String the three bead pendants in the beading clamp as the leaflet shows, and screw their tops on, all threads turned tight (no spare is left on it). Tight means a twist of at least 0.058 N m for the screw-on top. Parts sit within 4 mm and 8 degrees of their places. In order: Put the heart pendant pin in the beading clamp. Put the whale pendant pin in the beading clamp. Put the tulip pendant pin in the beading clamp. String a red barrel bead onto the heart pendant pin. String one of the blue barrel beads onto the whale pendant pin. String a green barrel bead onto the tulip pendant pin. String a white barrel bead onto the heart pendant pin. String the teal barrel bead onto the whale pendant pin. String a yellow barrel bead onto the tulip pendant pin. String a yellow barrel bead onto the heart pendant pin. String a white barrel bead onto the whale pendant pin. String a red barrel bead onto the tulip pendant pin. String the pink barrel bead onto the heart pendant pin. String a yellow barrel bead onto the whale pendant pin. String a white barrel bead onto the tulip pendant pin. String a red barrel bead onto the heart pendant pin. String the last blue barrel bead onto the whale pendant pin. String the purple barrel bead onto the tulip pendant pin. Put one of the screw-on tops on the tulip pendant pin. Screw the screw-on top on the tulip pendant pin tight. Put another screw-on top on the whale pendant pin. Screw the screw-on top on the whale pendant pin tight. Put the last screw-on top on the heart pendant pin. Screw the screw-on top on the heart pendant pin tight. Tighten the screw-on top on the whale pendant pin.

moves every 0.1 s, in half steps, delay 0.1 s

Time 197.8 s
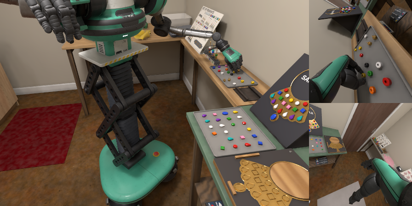C533 R451523357500600500573500431096t515488623i521606624m504606625r487607622l472604602e359502405 L614628525541590512464504593005t514469624i516441626m506457574r491459566l479461559e510572571

Lt501494499i500505499
Lm500500497r500500497l500500498
hold
L500498500
L500488500
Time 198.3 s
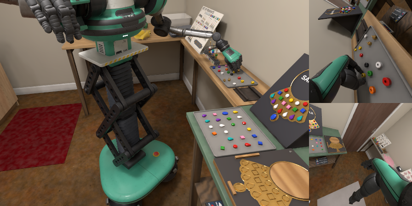C533 R451523357500600500573500431096t515488623i521606624m504606625r487607622l472604602e359502405 L614628525541590512464504593004t515468625i516441626m506457570r490460562l478461556e510572571

L500476500
L500470500
L500474500
L500484500
hold
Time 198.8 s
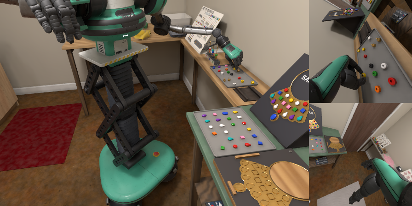C533 R451523357500600500573500431096t515488623i521606624m504606625r487607622l472604602e359502405 L614622525541590512464504593004t515468625i516441626m506457570r490460562l478461556e510570572

hold
hold
L495488515
L486474533
L477460552
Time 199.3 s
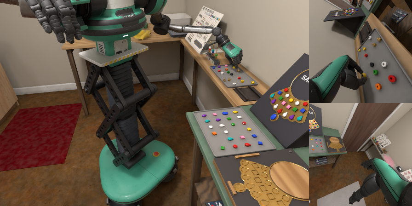C533 R451523357500600500573500431096t515488623i521606624m504606625r487607622l472604602e359502405 L613619528541590512464504593004t515468625i516441626m506457570r490460562l478461556e508569574

L470448569
L468442579
L469442580
L469442577
L469444577
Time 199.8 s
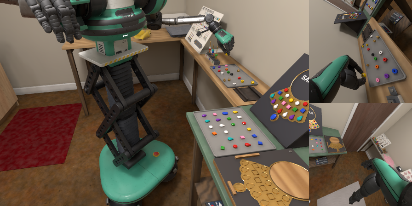C533 R451523357500600500573500431096t515488623i521606624m504606625r487607622l472604602e359502405 L604604548542590511465505593004t515468625i516441626m506457570r490460562l478461556e496563580

L468454579
L468470576
L475490559
L486502539
L493506519
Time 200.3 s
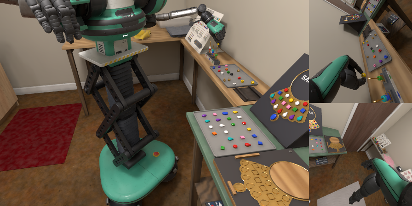C533 R451523357500600500573500431096t515488623i521606624m504606625r487607622l472604602e359502405 L597597565542590511465505594004t515468625i516441626m506457570r490460562l478461556e488561581

L498504507
L500502503
hold
hold
hold
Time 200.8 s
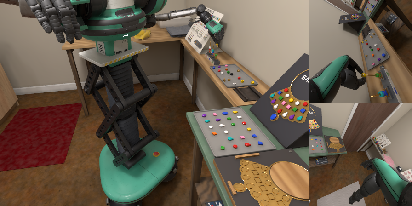C533 R451523357500600500573500431096t515488623i521606624m504606625r487607622l472604602e359502405 L596598566541590511465504593004t515468625i516441626m506457570r490460562l478461556e488561581

Lt499495499i501506498m500500499r500499499l501499499
hold
hold
L503506500
L504512499
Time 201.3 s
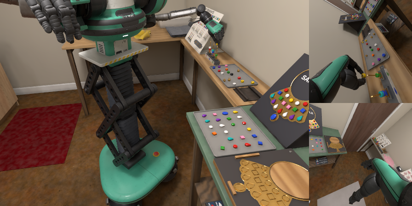C533 R451523357500600500573500431096t515488623i521606624m504606625r487607622l472604602e359502405 L596599566541590511465504593005t513469625i516442626m506456569r490459561l479460556e488561581

L503514497498500501500
L502512499
L500506500
Lt502494499i501504499
hold
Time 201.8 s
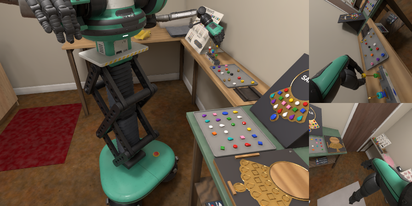C533 R451523357500600500573500431096t515488623i521606624m504606625r487607622l472604602e359502405 L597601566541591511465505593005t514469625i516442626m506456569r490459561l479460556e489562581

L500500500
hold
hold
hold
L500516500
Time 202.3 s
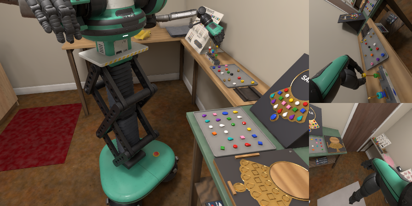C533 R451523357500600500573500431096t515488623i521606624m504606625r487607622l472604602e359502405 L597601566541591511465505593005t515468625i516442626m506456569r490459561l479460556e489562581

L500532500
L498544501
L498546501
L499538498
L500524500t500496499i500504499
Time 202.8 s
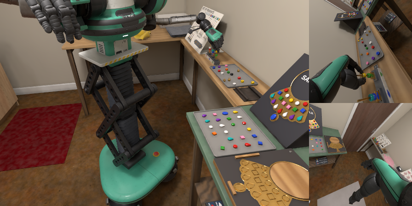C533 R451523357500600500573500431096t515488623i521606624m504606625r487607622l472604602e359502405 L597612566541591511465505593005t515468625i516442626m506456569r490459561l479460556e489565578

L500510500t500499500i500501500
Lt500501500i500499500
Li500499500
Lt501502500i500498500
Lt501503500i500498500
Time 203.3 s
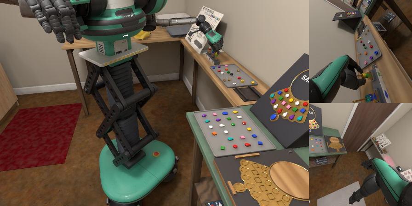C533 R451523357500600500573500431096t515488623i521606624m504606625r487607622l472604602e359502405 L597613566541591511465505593007t514470625i516440626m506456569r490459561l479460556e489565578

Lt501505500i500493500m500500501r500500501l500500501
Lt500503499i499494499m500500502r500500502l500500502
Lt500500499i499496499m500500502l500501503
Lm500500502r499500502
L500496500m500500502r499500502
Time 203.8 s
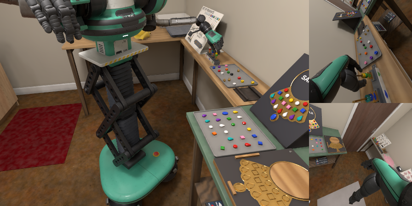C533 R451523357500600500573500431096t515488623i521606624m504606625r487607622l472604602e359502405 L597613566541591511465505593013t515473624i515434625m506456571r490459564l479460558e489565578

L500478500m500500502l500500501
L500456500m500500502r500501501
L500434500r500501501
L502424496
L508438472i500501500
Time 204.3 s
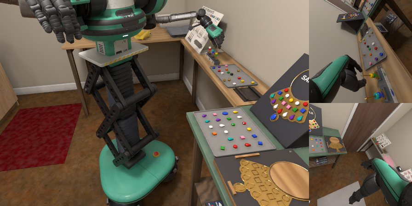C533 R451523357500600500573500431096t515488623i521606624m504606625r487607622l472604602e359502405 L597600566541591511465505593012t515472624i515434625m506457574r490460566l478460559e489562580

L514460446e515486511
L520486422
L522506404
L524516397
L524518397
